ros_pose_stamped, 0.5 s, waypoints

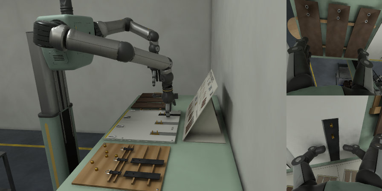R 569 114 13, 1 14 -99, 3 99 14, 42, tips 0 -31 129, 23 101 131, 0 29 131, -23 103 129. L 444 399 145, -1 -1 -100, 1 -100 1, 126, tips 0 76 145, 23 -74 147, 0 -74 147, -23 -74 147. Base. Camera 718 -1165 505, -22 94 -28, 98 21 -6
right_pose: {position: {x: 0.5688, y: 0.1142, z: 0.0127}, orientation: {x: 0.014, y: 0.997, z: 0.072, w: 0.006}}
right_gripper: {position: 0.0418}
right_thumb: {thumb_x: 0.0000, thumb_y: -0.0308, thumb_z: 0.1292}
right_index: {index_x: 0.0230, index_y: 0.1006, index_z: 0.1310}
right_middle: {middle_x: 0.0000, middle_y: 0.0287, middle_z: 0.1310}
right_ring: {ring_x: -0.0230, ring_y: 0.1027, ring_z: 0.1292}
left_pose: {position: {x: 0.4443, y: 0.3988, z: 0.1455}, orientation: {x: 1.000, y: 0.004, z: -0.005, w: 0.003}}
left_gripper: {position: 0.1261}
left_thumb: {thumb_x: 0.0000, thumb_y: 0.0757, thumb_z: 0.1449}
left_index: {index_x: 0.0230, index_y: -0.0741, index_z: 0.1465}
left_middle: {middle_x: 0.0000, middle_y: -0.0741, middle_z: 0.1465}
left_ring: {ring_x: -0.0230, ring_y: -0.0741, ring_z: 0.1465}
base: {forward: 0.0000, left: 0.0000, turn_left: 0.000}

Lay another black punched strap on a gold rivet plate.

right_pose: {position: {x: 0.5671, y: 0.1052, z: 0.0351}, orientation: {x: 0.010, y: 0.998, z: 0.069, w: 0.005}}
right_gripper: {position: 0.0423}
right_thumb: {thumb_x: 0.0000, thumb_y: -0.0311, thumb_z: 0.1294}
right_index: {index_x: 0.0230, index_y: 0.1029, index_z: 0.1288}
right_middle: {middle_x: 0.0000, middle_y: 0.0288, middle_z: 0.1309}
right_ring: {ring_x: -0.0230, ring_y: 0.1016, ring_z: 0.1298}
left_pose: {position: {x: 0.4444, y: 0.3986, z: 0.1455}, orientation: {x: 1.000, y: 0.000, z: -0.002, w: -0.001}}
base: {forward: -0.0002, left: 0.0003, turn_left: 0.000}
